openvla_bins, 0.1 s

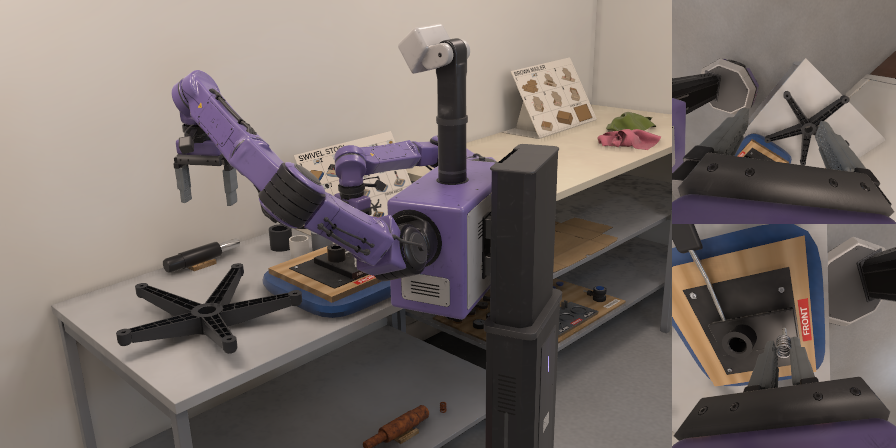R 49 40 2040, 6 94 34, 65 22 -73, 21. L -258 -55 1559, 6 94 34, -94 -7 33, 94. Base. Camera 1600, -6 -94 -34

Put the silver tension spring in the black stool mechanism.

129 133 129 128 128 128 46 128 128 128 128 128 128 255 128 128 128
